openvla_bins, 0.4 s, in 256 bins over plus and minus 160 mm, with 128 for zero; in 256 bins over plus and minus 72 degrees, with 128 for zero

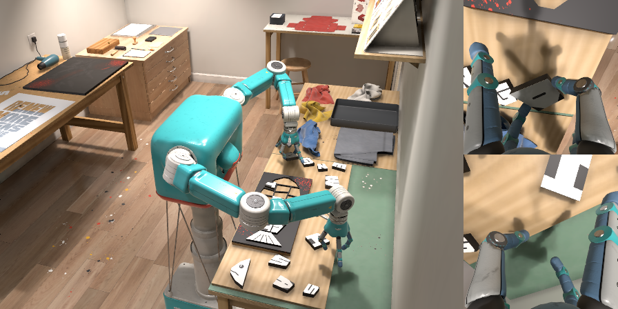R 360 323 1561, 3 85 53, 100 -2 -3, 47, tips 0 -30 124, 94 0 110, 0 30 123, -96 0 108. L 269 1 2072, 5 84 54, -81 35 -47, 45, tips 0 29 123, 87 0 116, 0 -30 123, -90 0 114. Base. Camera 1212, -4 -84 -54

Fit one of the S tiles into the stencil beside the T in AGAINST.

104 148 102 127 97 109 95 128 128 128 128 128 128 128 128 128 128 128 128 97 169 67 125 79 97 62 128 128 128 128 128 128 128 128 128 128 128 128 128 128 128
